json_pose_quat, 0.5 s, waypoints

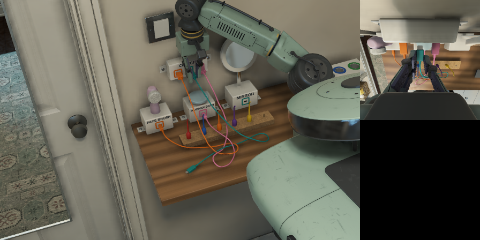R 776 40 187, 15 -2 -99, -9 -100 0, 16. Base. Camera -370 500 1012, 73 -26 -63, -40 -91 -9
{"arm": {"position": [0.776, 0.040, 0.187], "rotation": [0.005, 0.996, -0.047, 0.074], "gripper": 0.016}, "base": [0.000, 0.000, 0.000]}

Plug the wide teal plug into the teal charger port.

{"arm": {"position": [0.781, 0.041, 0.186], "gripper": 0.000}}
